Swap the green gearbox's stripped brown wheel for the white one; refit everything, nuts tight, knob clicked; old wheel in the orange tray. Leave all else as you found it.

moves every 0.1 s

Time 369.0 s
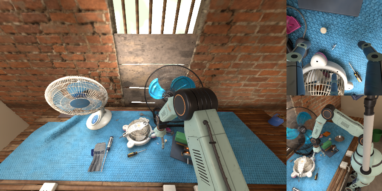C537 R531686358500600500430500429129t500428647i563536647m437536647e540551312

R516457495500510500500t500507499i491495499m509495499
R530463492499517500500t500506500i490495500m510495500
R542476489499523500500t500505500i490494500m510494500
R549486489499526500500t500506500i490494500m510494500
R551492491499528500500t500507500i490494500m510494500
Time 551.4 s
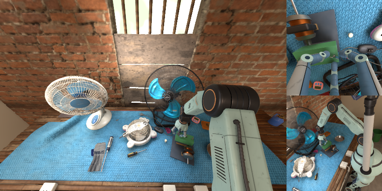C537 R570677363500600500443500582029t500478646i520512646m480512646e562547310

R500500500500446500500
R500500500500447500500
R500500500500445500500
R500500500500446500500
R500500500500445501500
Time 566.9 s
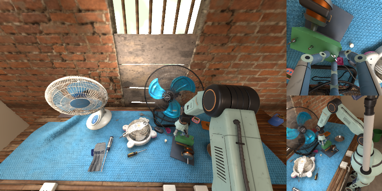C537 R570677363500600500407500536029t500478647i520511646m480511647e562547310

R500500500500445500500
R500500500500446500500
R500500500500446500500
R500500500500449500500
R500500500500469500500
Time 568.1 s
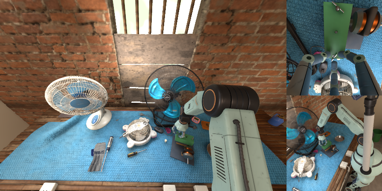C537 R570677363500600500425500433022t500481647i517510647m483510647e562547310

Rt500505500i496498500m505497500
Rm503498501
Rt500503501i498499501m502499501
R500501500500504500500t500504500i497498500m503498500
R500501500500523500500t500502499i497498499m503498499
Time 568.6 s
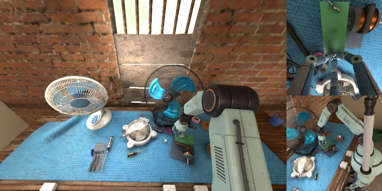C537 R570677363500600500423500436012t500487647i513507646m488507647e561547310

R500500500500543500500t500507496i491495495m509494495
R500500501500552500500t500511494i486492492m515491491
R500500501500553500500t500512494i486492492m516489490
R500500501500553500500i490494494m512491492
R500500501500554500500
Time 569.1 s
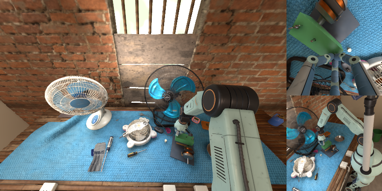C537 R570677363500600500403500524000t500491645i506503643m495506644e561547310

R500500500500553500500
R500500500499553500500
R500500500499553500500
R501500500500554500500
R500500500500553500500
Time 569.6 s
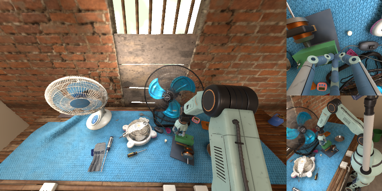C537 R570677364500600500470500595000t500491645i506503643m495506644e562548310

R500500499500553500500
R500500499500553500500
R500500500500554500500
R500500499500553500500
R500500499500551500500
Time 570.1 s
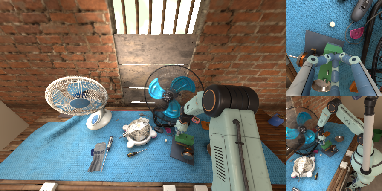C537 R571677363500600500565500576000t500492645i506504643m495506644e562548310

R499500500500532500500
R499500500
hold
R499500500500500500500
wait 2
R498499500t500506497i492495495m508493494
R498499499t500502499i497498498m503497498
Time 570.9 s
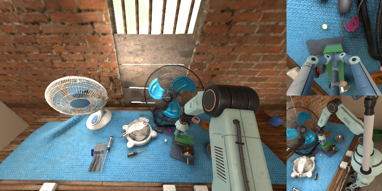C537 R571677363500600500584500555000t500492645i506504644m494507645e562548310

Rt500499500i501500500m499500500
R498500499500496500500t500497500i503501500m497501500
R498500500500476500500t500495500i504502500m496501500
R499500500500456500500t500488501i512505501m488503500
R499500500500447500500i514505502m486504501
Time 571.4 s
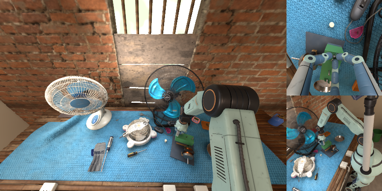C537 R570677363500600500561500580011t500486645i510509644m490509645e562547310

R499500499500445500500t500492501i515504502m491503501
R500500499500445500500t500497501i512503502m496501501
R500500500500446500500i502500501
R500500501500446501500i497499501
R500500501500446501500i495498500
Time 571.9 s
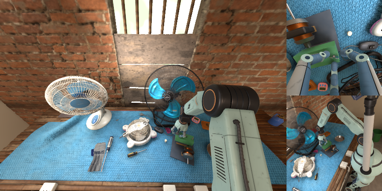C537 R570677363499600500453500588031t500478647i522512647m480512646e562547310

R500500500500446500500
R500500500500446500500
R500500500500447500500
R500500500501445500500
R500500500501446500500
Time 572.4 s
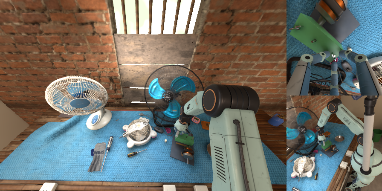C537 R570677363500600500400500505029t500478647i520511647m480512646e562547310

R500500500500446500500
R500500500500445500500
R500500500500450500500
R500500500500469500500
hold
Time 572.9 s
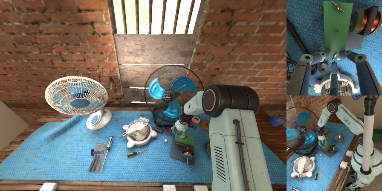C537 R570677363500600500427500432029t500478647i520511647m480512646e562547310

hold
hold
R501500498500501500500t500505500i496498500m503498500
R501500497500502500500
R501500497500503500500t500505500i496498500m503498500
R500501497500503500500t500505500i495498500m503498500
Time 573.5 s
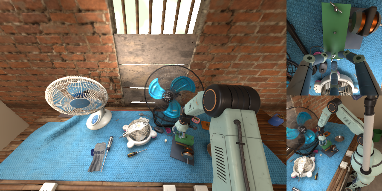C537 R571677362500600500426500433022t500482647i517510647m483510646e562547310

R500501497500502500500i496498500m503498500
R500500498500505500500t500502500m503498500
R499500499500524500500t500502499i497498499m502499499
R498500500500545499500t500507497i491495495m508495496
R497500501500554499500t500513494i485491491m514492492
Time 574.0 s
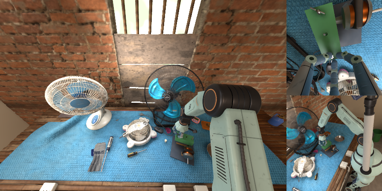C537 R570677361500600500406500466011t500486646i511506645m487508645e561547309

R496500501500554500500t500512494i488493493m512492493
R497500501500554500500t500509495i494496497m507495496
R497500502500554500500t500507496i497499499m503497498
R497500502500547500500t500505498i500500501m501499500
R498500502500539500500t500504499i501501501m499499501
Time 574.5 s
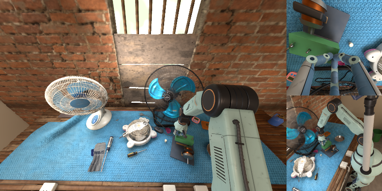C537 R569677362500600500420500559002t500488646i505502643m493505643e561547310

R498500502500535500500t500504499i502502501m498500501
R498500502500534500500t500503498i502502501m497500501
R499500503500534500500t500503498i502502501m496500501
R499500503500534500500t500503499i502502502m495500502
R499500502500534501500i502502501
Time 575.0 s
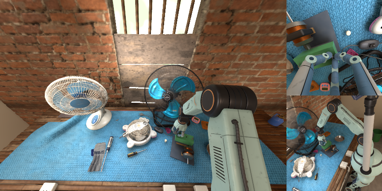C537 R569677363501600500473500596008t500485647i508505645m492508644e560548310

R499501502500534501500t500506498i500501500m497498501
R500501502500534500500t500505498m497498501
R500501503500533500500i501500500m496498501
R499501502501525500500t500504498m494498502
R499501502501517500500
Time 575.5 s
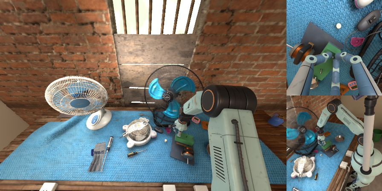C537 R570677364500600500531500595009t500484648i510505645m495510643e561548311

R499500501499493500500
hold
hold
Ri501501501
hold
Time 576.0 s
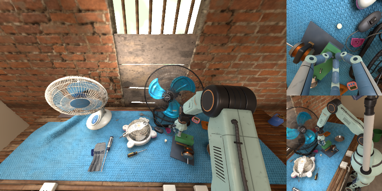C537 R570677364500600499525501597009t500485647i510506645m493509644e561548311

R499501501501496500500t500503499m494500502
R498501501501487500500t500499499i504502500m492501502
R497501501501481501500t500495500i507504501m489503503
R498500501501482501500t500493499i508505500m489503502
R499499500501487500500t500494500i506504501m491501502
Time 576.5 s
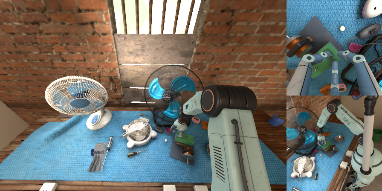C537 R569677364500600501500499600024t500479647i517510646m483512646e561548310

Rm495500501
R500500500t500499500m498500500
hold
hold
R500492500t500499500i501500500
R499485500500498500500
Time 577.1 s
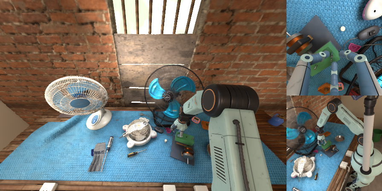C537 R569675364500600501497499600030t500477647i519511647m480512646e561547309

R491483499500491500500
R482486499500483500500
R471497499499473500500
R463511499499465500500
R466527499500468500500
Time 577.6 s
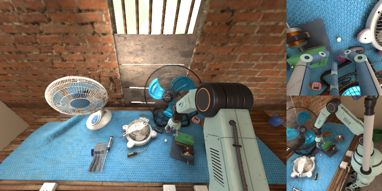C537 R555674364500600500453500588030t500476647i520511647m480512646e554544308

R474538499500476500500
R485544499500485500500
R494544500
R498533500500499501500
R500522500
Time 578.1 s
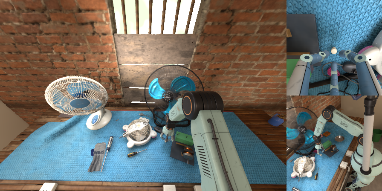C537 R549694363500600500437500578030t500476647i520511647m480512646e550559318

R500511499501500500500
R500504499
hold
hold
R501507500
